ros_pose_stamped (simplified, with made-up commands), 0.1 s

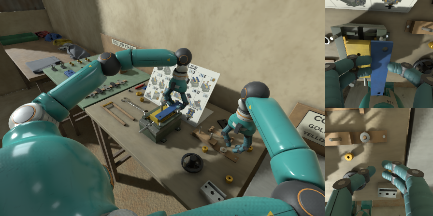R 570 -251 965, 0 0 -100, 0 -100 0, 11, tips 0 -15 146, 12 13 146, -12 13 146. L 579 53 985, -14 0 -99, -1 -100 0, 26, tips 0 24 130, 12 -20 130, -12 -19 131. Base. Camera 83 -334 1453, 58 54 -61, 69 -72 2
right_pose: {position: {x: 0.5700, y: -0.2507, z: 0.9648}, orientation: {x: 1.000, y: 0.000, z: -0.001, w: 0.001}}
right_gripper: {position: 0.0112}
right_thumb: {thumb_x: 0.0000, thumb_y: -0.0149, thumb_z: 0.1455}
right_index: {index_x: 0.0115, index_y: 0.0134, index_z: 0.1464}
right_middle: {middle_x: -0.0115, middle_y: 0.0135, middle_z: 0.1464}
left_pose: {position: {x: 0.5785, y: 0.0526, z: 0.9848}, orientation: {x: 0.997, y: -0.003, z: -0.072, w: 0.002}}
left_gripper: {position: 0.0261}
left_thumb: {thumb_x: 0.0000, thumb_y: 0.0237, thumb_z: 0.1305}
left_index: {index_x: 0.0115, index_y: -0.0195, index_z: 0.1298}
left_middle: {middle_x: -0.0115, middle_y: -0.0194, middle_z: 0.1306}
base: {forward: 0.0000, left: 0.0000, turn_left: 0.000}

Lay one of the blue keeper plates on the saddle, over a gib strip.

right_pose: {position: {x: 0.5697, y: -0.2510, z: 0.9649}, orientation: {x: 1.000, y: 0.000, z: -0.001, w: 0.001}}
right_gripper: {position: 0.0113}
right_thumb: {thumb_x: 0.0000, thumb_y: -0.0150, thumb_z: 0.1455}
right_index: {index_x: 0.0115, index_y: 0.0134, index_z: 0.1463}
right_middle: {middle_x: -0.0115, middle_y: 0.0134, middle_z: 0.1463}
left_pose: {position: {x: 0.5784, y: 0.0536, z: 0.9638}, orientation: {x: 0.997, y: -0.003, z: -0.073, w: -0.001}}
left_gripper: {position: 0.0116}
left_thumb: {thumb_x: 0.0000, thumb_y: 0.0046, thumb_z: 0.1179}
left_index: {index_x: 0.0115, index_y: -0.0055, index_z: 0.1235}
left_middle: {middle_x: -0.0115, middle_y: -0.0056, middle_z: 0.1234}
